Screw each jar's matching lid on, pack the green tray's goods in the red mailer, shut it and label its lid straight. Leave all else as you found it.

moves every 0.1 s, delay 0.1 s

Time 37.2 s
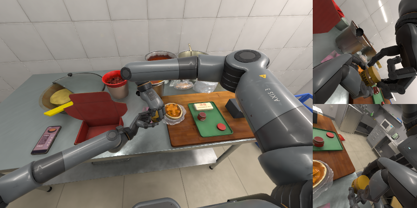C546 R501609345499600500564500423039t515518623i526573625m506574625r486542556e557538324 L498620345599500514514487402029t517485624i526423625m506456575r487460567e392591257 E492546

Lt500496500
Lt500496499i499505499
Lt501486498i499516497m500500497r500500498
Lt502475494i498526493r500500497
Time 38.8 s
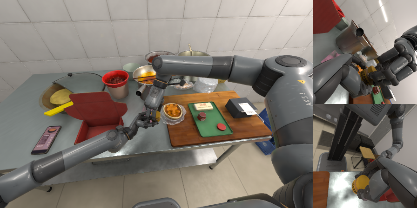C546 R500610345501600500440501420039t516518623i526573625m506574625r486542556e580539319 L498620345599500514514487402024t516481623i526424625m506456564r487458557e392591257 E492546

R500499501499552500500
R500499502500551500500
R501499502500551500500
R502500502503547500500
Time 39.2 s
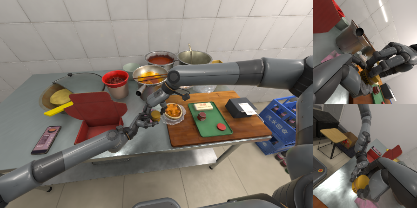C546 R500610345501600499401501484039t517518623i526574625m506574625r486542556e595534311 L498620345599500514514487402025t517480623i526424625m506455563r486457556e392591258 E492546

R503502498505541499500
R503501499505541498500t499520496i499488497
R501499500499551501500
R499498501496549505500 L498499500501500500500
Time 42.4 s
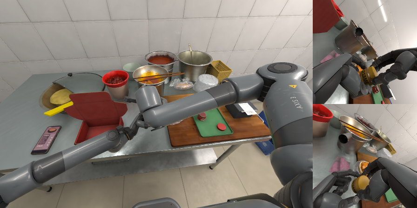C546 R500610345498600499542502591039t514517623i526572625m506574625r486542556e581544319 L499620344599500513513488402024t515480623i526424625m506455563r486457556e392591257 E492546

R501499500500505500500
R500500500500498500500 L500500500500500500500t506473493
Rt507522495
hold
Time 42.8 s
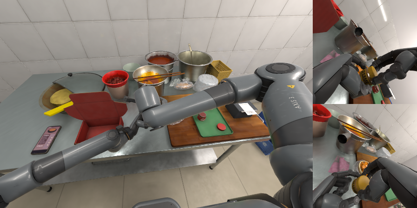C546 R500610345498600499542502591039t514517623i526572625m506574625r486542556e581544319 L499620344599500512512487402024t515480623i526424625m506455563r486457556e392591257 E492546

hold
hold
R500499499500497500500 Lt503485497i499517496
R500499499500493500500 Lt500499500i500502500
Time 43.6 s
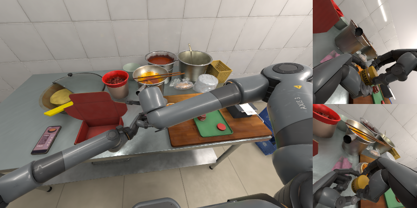C546 R501610345498600499530501595039t518518623i526573625m506573624r486542556e584544318 L499620344599500513513488402028t516483623i526421625m506455563r486457556e392591257 E492546

Lt501510500i501493500m500501504r500501503
Lt501514500i501488500m500501507r500501505
Lt500515500i501487500m500502507r500501505
R502500500 Lt500510500i501493500m500500506r500501506
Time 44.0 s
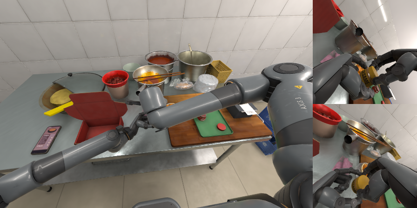C546 R501610345498600499530502595039t517518623i526573625m506573624r486542556e584544318 L499620344599500513513488402043t517494623i527412625m506456568r487459560e392591257 E492546

R509500501500498499500 Lt500505500m500500505r500501505
R517500502501494498500 Lr500501504
R527500503501486499500
R536500504501476500500t501522495e549486466
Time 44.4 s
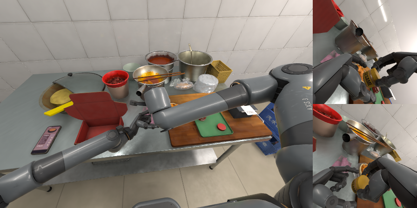C546 R506610345500600500523500597039t517518623i526573625m506573624r486542556e588543316 L499620344599500513513488402053t516501623i528407625m506457574r487460566e393591257 E492546

R543501503500462500500e560482448
R545503500500452500500e559481435
R540505499500454500500e543481441
R533504499500459500500e525482455
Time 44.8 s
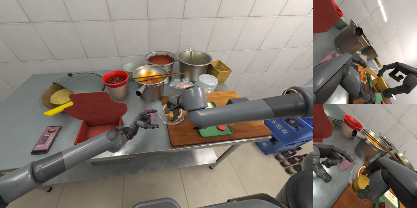C546 R523611347501600499466501594039t517518623i526573625m506573624r486542556e611536296 L499620344599500513513488402053t516501623i528407625m506457574r487460566e392591257 E492546

R528504500500463500500e515484467
R524503501500469500500e508487478
R522502501500473500500
R520502500500475500500t500522496m500489497
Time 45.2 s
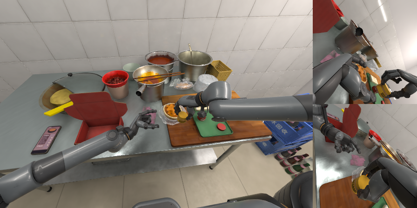C546 R535613347501600500424501565039t516518623i526573625m506573624r486542556e619530281 L499620344599500513513488402053t516501623i528407625m506457574r487460566e392591257 E492546

R520503500500475500500
R520503499500474500500
R520503499500472500500
R521503499500471499500t503521495i500491498e499507507
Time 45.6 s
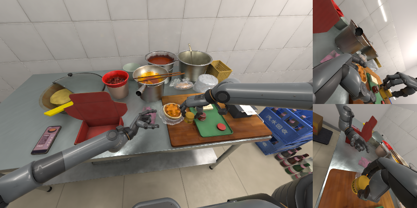C546 R544614347500600501406500533039t514518623i526572625m506574625r486542556e619527279 L499620344599500513513488402053t516501623i528407625m506457574r487460566e392591257 E492546

R522503499500469499500e499511509
R530505498499461500500e496513515
R537506498499451500500
R541506499499446499500t503523495i499490498
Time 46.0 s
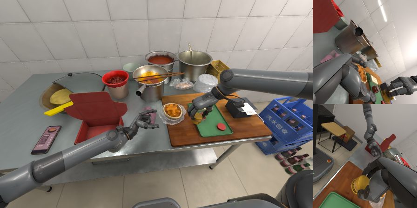C546 R556616347500600501402500481039t515518623i526572625m506574625r486542556e618531283 L499619344599500513513488402053t516501623i528407625m506457574r487460566e392591258 E492546

R542508499499445499500
R536518499499450499500
R527532498500457499500e485517526
R516535499500470498500
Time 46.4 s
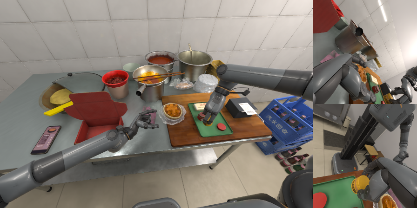C546 R572622347498600501442499419039t515518623i526572625m506574625r486542556e614537293 L499619344599500513513488402053t516501623i528407625m506457574r487460566e392591257 E492546

R507530499500483498500
R502522499
R500515499500498499500
R500508499
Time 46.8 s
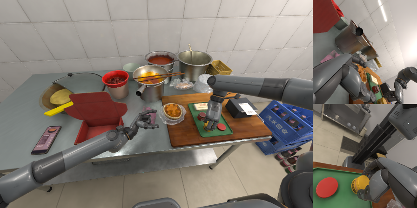C546 R575634347499600500461500408039t515518623i526572625m506574625r486542556e610544299 L499620344599500513513488402053t516501623i528407625m506457574r487460566e392591257 E492546

hold
hold
hold
Rt502514498i500494499m500493498
Rt500502500i500499500m500499500
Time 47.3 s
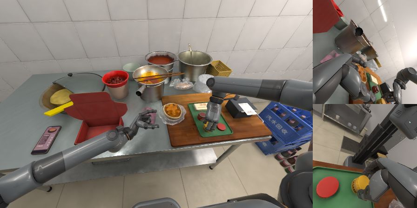C546 R575636346500600500461500408039t515518623i526572625m506574625r486542556e609545300 L499620344599500513513488402053t516501623i528407625m506457574r487460566e392592257 E492546

Rt500499500i500501500m500501500
Rt500499500i500501500m500502500
Rt500499500i500502500m500502500
Rt500498500i500503500m500502500
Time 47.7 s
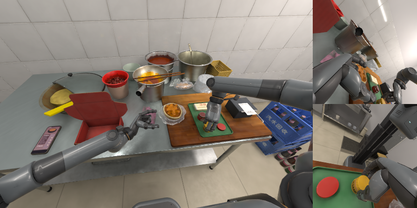C546 R575636346500600500461500408043t516515623i526574625m506575625r486542556e609545300 L499620344599500513513488402053t516501623i528407625m506457574r487460566e392592257 E492546

Rt500493500i501509500m500507500r500499503
Rt501489500i501511500m500510500r500498506
R500500500t501494500r500498507
Ri500504500r500499506
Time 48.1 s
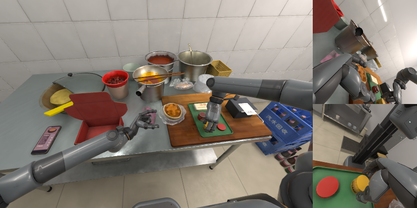C546 R575636346500600500461500408056t516509624i527582625m506582625r487541559e609545300 L499620344599500513513488402053t516501623i528407625m506457574r487460566e392592257 E492546

Rr500500504
Rr500500503
hold
hold
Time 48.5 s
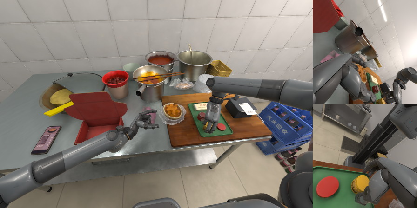C546 R575636347500600500461500408063t516507623i527586625m506586625r487540566e609545300 L499620344599500513513488402053t516501623i528407625m506457574r487460566e392592257 E492546

R500495500
R500485500
R506479501
R521484503
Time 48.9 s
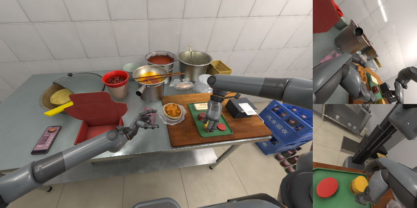C546 R575632347500600500461500408063t516507623i527586625m506586625r487540566e610543299 L499620344599500513513488402053t516501623i528407625m506457574r487460566e392592257 E492546

R534493506
R540501507499499500500e501501498
R539505506e499501501
R531506505500499499500
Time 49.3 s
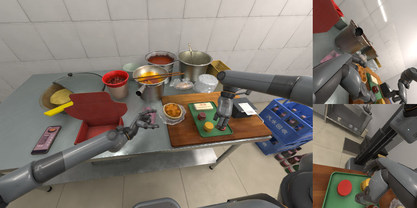C546 R589629349499600500462499408063t516507623i527586625m506586625r487540566e611542297 L499619344599500513513488402053t516501623i528407625m506457574r487460566e392591257 E492546

R522504504
R511502501
hold
hold
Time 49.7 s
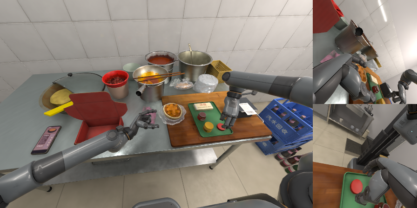C546 R597631351500600500463500407063t516507623i527586625m506586625r487540566e611543298 L499620344599500513513488402053t516501623i528407625m506457574r487460566e392591257 E492546

R498509499
R497517499
R498520499
R499519500
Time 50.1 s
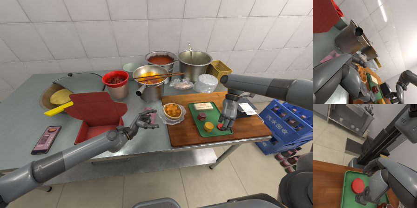C546 R596635350500600500463500407063t516507623i527586625m506586625r487540566e610545298 L499620344599500513513488402053t516501623i528407625m506457574r487460566e392591257 E492546

R499518499
R499515500
R500509500
hold
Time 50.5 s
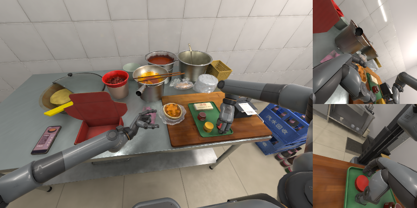C546 R596643350500600500463500407063t516507623i527586625m506586625r487540566e609549300 L499620344599500513513488402053t516501623i528407625m506457574r487460566e392591257 E492546

hold
Rt500503500i500499500m500497500
Rt500509500i499493500m500492500
Rt500513500i499490500m500488500
Rt500512500i499490500m500488500
Rt500509500i500495500m500494500
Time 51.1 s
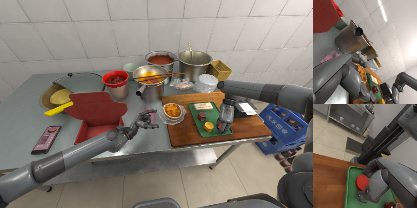C546 R596643350500600500463500407049t516514623i527580625m506579625r487540566e609550300 L499620344599500513513488402053t516501623i528407625m506457574r487460566e392591257 E492546

Rt500497500i500497500m500500499
Rt501508499i500494499m500494498r500500499
Rt502520496i499489498m500489497r500500497
Rt503529492i499486497m500486496
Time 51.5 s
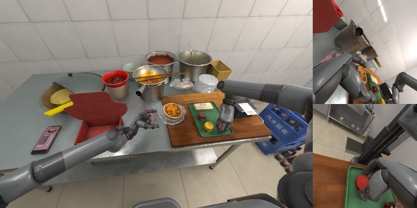C546 R596643350500600500463500407042t516517624i526576625m506575624r487540566e609550300 L499620344599500513513488402053t516501623i528407625m506457574r487460566e392591257 E492546

Rr500500497
Rt503529492i499485497m500485496r500500497
Ri499484497r500500497
Rt502528493r500500497
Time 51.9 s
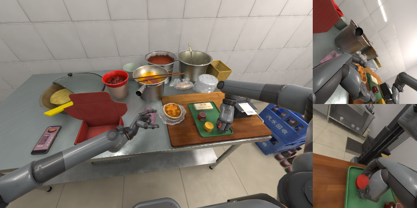C546 R596643350500600500463500407038t517519623i526575625m506573624r487540562e609550300 L499620344599500513513488402053t516501623i528407625m506457574r487460566e392591257 E492546

R500498499t502525494i499486497m500487496r500500497
R500487499t502523494i499488497m500488496
R499475501t502521495i499489498m500489497r500501498
R492468506t502520496m500490497e501485498
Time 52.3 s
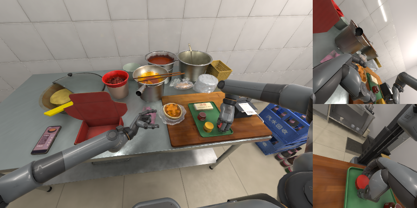C546 R596641350500600500462500407038t516519623i526574625m506573625r487540559e610548299 L499620344599500513513488402053t516501623i528407625m506457574r487460566e392591257 E492546

R483469511500499500500i499490498r500501499e496488504
R473479518500497500500r500501499e488495513
R466491524500496500500t502521495r500501499e480503521
R463497526500496501500t502522495i499489498r500501499
